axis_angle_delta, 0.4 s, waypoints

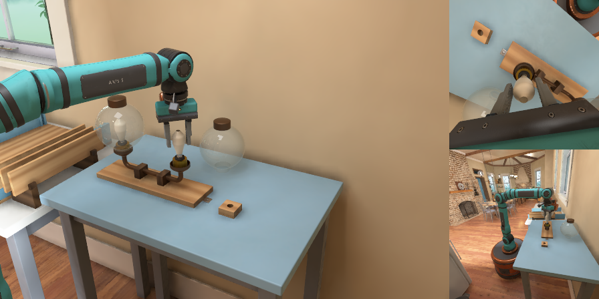R 589 254 175, 0 -1 -100, -100 5 0, 47. Base. Camera 362 -842 698, 28 85 -44, 95 -32 -1

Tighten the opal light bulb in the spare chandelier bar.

position: 0.0 0.0 0.0; rotation: 0.01 0.00 1.00 56.2
base: 0.0 0.0 0.0
